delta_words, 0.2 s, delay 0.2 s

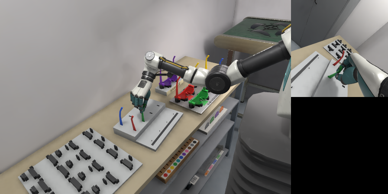R -66 593 762, -13 97 -20, -52 -24 -82, 0, tips 15 38 124, 16 55 126, 6 44 74, -10 40 66, -22 39 60. Base. Camera 697, -5 56 82, 100 9 0

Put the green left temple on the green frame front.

R right 1 up 36 away 1t501509497i501491497m500500497r500500497l501500497 B500500500
